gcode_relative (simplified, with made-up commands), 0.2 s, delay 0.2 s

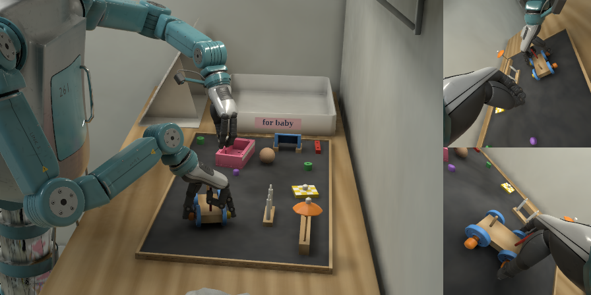R 446 -7 39, -2 7 -100, 97 24 0, 64, tips 16 -7 124, 15 99 126, 7 45 63. L 448 199 132, 1 0 -100, -57 82 -1, 0, tips 16 -44 124, 24 -53 126, 6 -51 125. Base. Camera 659 -1489 791, -12 92 -37, 99 13 1

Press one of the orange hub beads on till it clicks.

T1 G91 G1 X0.0 Y0.0 Z0.0 A0.0 B0.0 C0.0 S26.0
T1 M100 (thumb) -0.5 1.9 -0.7
T1 M100 (index) -0.1 -1.6 -0.6
